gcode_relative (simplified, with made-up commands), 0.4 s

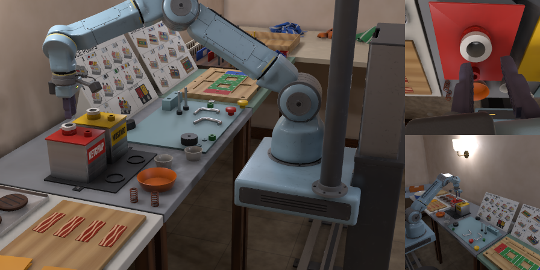R 654 241 179, 0 0 -100, 25 -97 0, 30. Base. Camera -178 1432 688, 32 -87 -38, -94 -34 -1

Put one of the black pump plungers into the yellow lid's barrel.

G91 G1 X-15.6 Y-74.8 Z-2.0 A-0.2 B0.1 C0.0 S29.6
